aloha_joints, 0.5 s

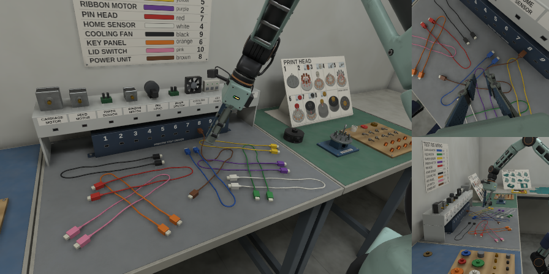R joints 23 42 -8 94 38 46 -104, 566 -190 907, 25 26 -93, 74 -68 1, 26. Torso joints 372. Base. Camera 86 258 1263, 66 -58 -49, -63 -77 6
[0.409, 0.731, -0.145, 1.634, 0.656, 0.798, -1.810, 0.19, 0.372, 0.000, 0.000, 0.000]

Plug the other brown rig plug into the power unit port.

[0.371, 0.682, -0.069, 1.693, 0.434, 0.924, -2.203, 0.19, 0.371, 0.000, 0.000, 0.000]
